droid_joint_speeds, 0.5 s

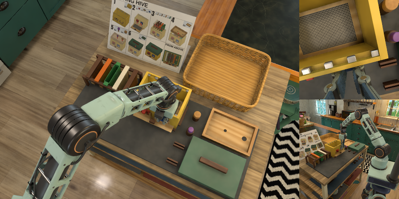R joints 26 42 -10 86 9 53 -24, 502 -307 118, 0 0 -100, -26 -96 0, 15. Torso joints 443. Base. Camera 123 -326 1131, 41 8 -91, 18 -98 0

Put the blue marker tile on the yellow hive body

[0.00, 0.02, 0.00, 0.00, 0.00, -0.02, 0.00, 1.00, 0.000, 0.000, 0.000, 0.000]
